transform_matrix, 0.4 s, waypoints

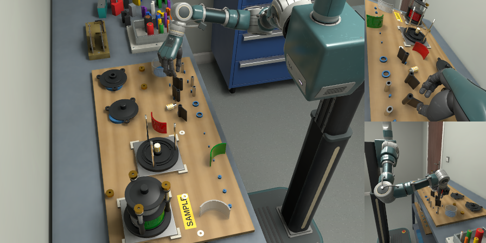R 388 -355 98, -9 10 -99, 72 70 1, 18, tips 15 30 125, 23 63 125, 6 63 125, -10 41 66, -22 40 59. Base. Camera 627 813 1088, -15 -67 -73, -97 22 0
matrix: -0.693 0.716 -0.085 0.388 0.709 0.698 0.097 -0.355 0.129 0.007 -0.992 0.098; gripper: 0.018; thumb: 0.015 0.030 0.125; index: 0.023 0.063 0.125; middle: 0.006 0.063 0.125; ring: -0.010 0.041 0.066; little: -0.022 0.040 0.059
base: 0.000 0.000 0.000

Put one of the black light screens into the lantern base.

matrix: -0.693 0.715 -0.094 0.389 0.709 0.699 0.093 -0.353 0.133 -0.002 -0.991 0.071; thumb: 0.015 0.031 0.125; little: -0.021 0.040 0.059
